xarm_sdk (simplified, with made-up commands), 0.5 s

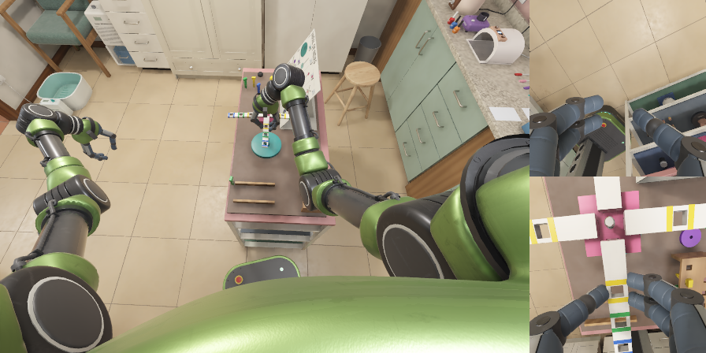R 638 -139 244, 0 -2 -100, -26 -97 2, 16, tips 0 -17 144, 12 16 146, -12 16 146. L 679 480 209, -7 0 -100, 68 -73 -5, 31, tips 0 25 145, 12 -24 147, -12 -24 147. Base. Camera 96 -12 934, 43 -10 -90, -22 -98 0
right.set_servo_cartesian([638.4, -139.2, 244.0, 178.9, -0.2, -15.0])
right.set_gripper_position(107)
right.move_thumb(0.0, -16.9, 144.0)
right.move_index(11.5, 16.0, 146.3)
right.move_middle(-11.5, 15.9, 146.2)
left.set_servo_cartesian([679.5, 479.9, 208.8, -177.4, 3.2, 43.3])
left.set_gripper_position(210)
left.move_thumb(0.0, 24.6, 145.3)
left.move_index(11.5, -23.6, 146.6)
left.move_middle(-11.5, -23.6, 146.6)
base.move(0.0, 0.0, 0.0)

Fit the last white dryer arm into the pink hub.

right.set_servo_cartesian([636.5, -138.4, 235.8, 178.9, -0.2, -15.0])
right.set_gripper_position(6)
right.move_thumb(0.0, 5.1, 134.2)
right.move_index(11.5, -4.6, 137.3)
right.move_middle(-11.5, -3.9, 138.0)
left.set_servo_cartesian([679.7, 479.9, 208.6, -177.3, 3.2, 43.4])
left.move_thumb(0.0, 23.9, 145.6)
left.move_index(11.5, -22.9, 146.9)
left.move_middle(-11.5, -22.9, 146.9)
